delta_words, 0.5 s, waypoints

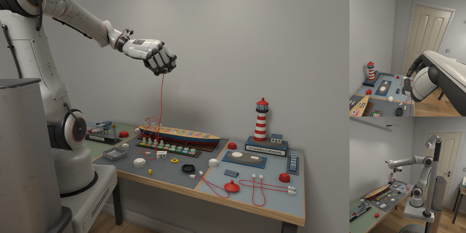R -27 115 987, 54 82 20, 74 -35 -57, 0, tips 25 52 154, 26 80 157, 9 64 90, -14 61 80, -32 59 73. Base. Camera 534, -1 29 96, 100 2 0

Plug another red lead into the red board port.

R down 60 away 18 tipleft 1t501505498i501495497m500501499r500500499l501500500 B500499500
